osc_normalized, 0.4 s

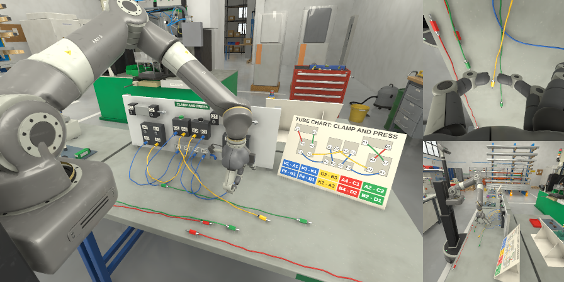R 442 -330 900, 3 -1 -100, 96 -27 3, 14, tips 0 -20 158, 30 124 157, 0 17 160, -30 125 157. Base. Camera -166 -378 1392, 87 19 -45, 21 -98 -2

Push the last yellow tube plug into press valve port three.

[-0.092, -0.488, -0.163, 0.017, -0.009, -0.154, 0.82, 0.000, 0.000, 0.000, 0.000, 0.000, 0.000, 0.000, 0.000, 0.000, 0.000, 0.000, 0.000, 0.000, 0.000, 0.000]
